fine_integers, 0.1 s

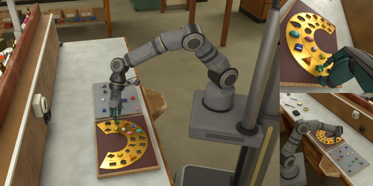R 483 232 45, -1 -9 -100, 13 99 -9, 15, tips 13 20 104, 13 59 105, 6 37 61. Base. Camera 154 1106 808, 20 -79 -57, -97 -23 -3
48323,23150,4524,-1988,-31287,1378,1514,1288,2002,10432,1293,5859,10537,568,3694,6065,0,0,0

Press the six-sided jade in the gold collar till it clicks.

48328,22661,4528,-1993,-31218,1629,1568,1300,1958,10435,1292,5856,10534,567,3639,6180,8,-8,0
